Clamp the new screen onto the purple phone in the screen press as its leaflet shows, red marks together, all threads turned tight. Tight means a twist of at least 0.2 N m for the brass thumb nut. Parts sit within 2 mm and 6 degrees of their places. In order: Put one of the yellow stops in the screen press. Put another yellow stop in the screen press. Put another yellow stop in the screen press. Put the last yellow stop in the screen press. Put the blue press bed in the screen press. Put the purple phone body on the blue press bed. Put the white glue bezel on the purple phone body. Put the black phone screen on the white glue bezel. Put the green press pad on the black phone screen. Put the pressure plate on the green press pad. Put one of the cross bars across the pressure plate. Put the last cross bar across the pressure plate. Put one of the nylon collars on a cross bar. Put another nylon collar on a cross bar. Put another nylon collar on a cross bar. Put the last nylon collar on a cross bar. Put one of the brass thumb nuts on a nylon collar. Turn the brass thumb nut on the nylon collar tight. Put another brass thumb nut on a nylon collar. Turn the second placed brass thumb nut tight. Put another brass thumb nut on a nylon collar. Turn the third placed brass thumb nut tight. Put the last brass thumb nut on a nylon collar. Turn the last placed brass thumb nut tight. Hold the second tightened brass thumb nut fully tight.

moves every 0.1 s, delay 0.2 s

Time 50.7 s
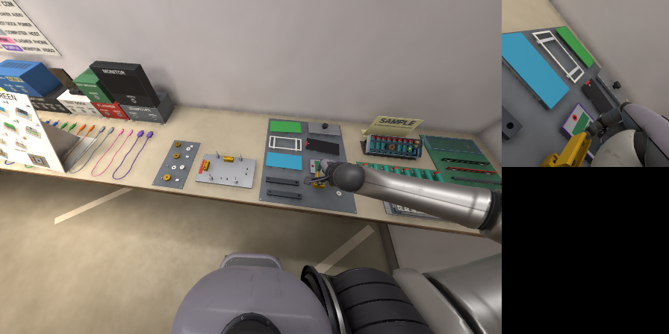C558 R558630321501600500521499598022t512515604i513562605m505538553r492536547e602552253 E502558

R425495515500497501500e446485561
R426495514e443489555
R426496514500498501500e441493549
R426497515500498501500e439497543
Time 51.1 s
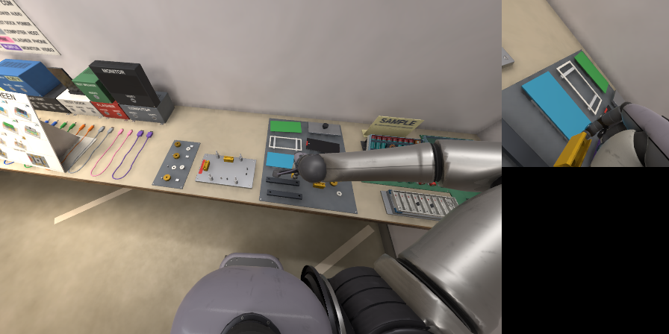C558 R535628326501600500519500598022t512515604i513562605m505538553r492536547e588542275 E502558

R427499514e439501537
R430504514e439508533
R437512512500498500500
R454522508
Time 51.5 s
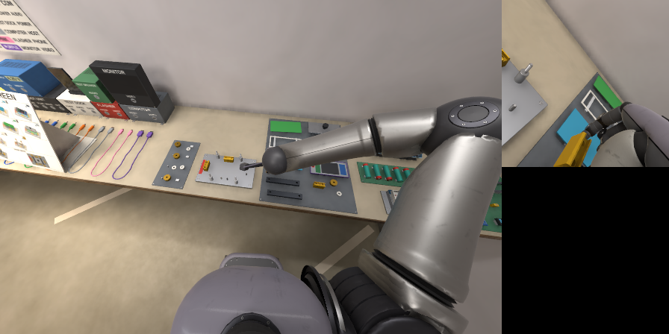C558 R513627331500600500517500599022t512515604i513562605m505538553r492536547e569541290 E502558

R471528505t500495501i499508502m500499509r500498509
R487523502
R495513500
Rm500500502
